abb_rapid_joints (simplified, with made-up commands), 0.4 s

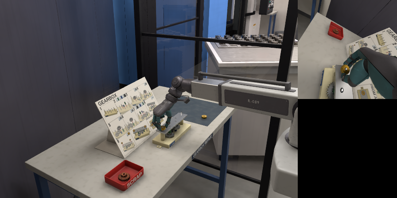R joints 13 84 136 37 -76 -81, 685 -36 102, -1 0 -100, 49 87 0, 25, tips 14 27 122, 24 67 123, 7 67 122, -8 30 72, -16 31 63. Torso joints 711. Base. Camera 22 999 778, 53 -75 -39, -82 -57 -3
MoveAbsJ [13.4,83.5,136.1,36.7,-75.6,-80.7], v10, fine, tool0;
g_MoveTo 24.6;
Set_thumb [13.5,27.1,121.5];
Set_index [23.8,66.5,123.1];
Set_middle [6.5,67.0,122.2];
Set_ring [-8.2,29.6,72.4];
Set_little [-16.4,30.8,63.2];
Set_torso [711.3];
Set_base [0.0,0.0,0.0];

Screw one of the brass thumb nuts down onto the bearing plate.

MoveAbsJ [7.3,82.6,57.3,12.7,-47.8,-21.7], v800, fine, tool0;
g_MoveTo 9.5;
Set_thumb [17.6,44.4,116.4];
Set_index [22.9,57.2,121.3];
Set_middle [6.3,59.9,119.8];
Set_ring [-8.0,28.0,66.3];
Set_little [-15.4,30.2,59.0];
